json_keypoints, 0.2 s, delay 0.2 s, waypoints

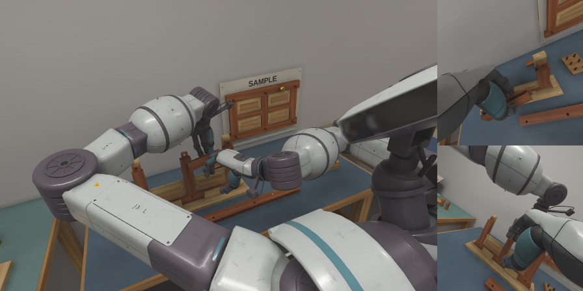R 544 179 1115, 47 31 -83, 79 28 55, 50, tips 21 23 153, 34 93 155, 9 93 155. L 743 143 1088, -22 -8 -97, -95 -22 23, 17, tips 21 -37 153, 33 -74 155, 9 -75 154. Base. Camera -65 370 1610, 82 -28 -50, -37 -93 -9
{"right": {"points": [487.6, 142.2, 1214.4, 516.4, 169.1, 1095.8, 571.5, 188.6, 1134.3], "thumb": [21.2, 22.6, 153.1], "index": [33.6, 92.8, 154.5], "middle": [9.2, 93.3, 154.8]}, "left": {"points": [769.5, 152.1, 1205.0, 725.6, 138.4, 1092.6, 760.3, 146.7, 1084.0], "thumb": [21.4, -37.4, 152.9], "index": [33.4, -74.0, 154.7], "middle": [8.6, -75.1, 153.9]}, "base": [0.0, 0.0, 0.000]}

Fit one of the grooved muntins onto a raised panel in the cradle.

{"right": {"points": [573.6, 58.0, 1243.1, 545.6, 70.2, 1121.9, 613.2, 87.1, 1128.2], "thumb": [21.1, 22.8, 153.0], "index": [33.6, 92.5, 154.5], "middle": [9.2, 93.3, 154.6]}, "left": {"points": [817.6, 108.7, 1258.3, 804.6, 108.1, 1138.5, 826.3, 108.6, 1138.1], "thumb": [22.8, -55.4, 147.3], "index": [31.9, -64.2, 151.5], "middle": [8.5, -67.6, 150.5]}, "base": [0.0, 0.8, 0.001]}
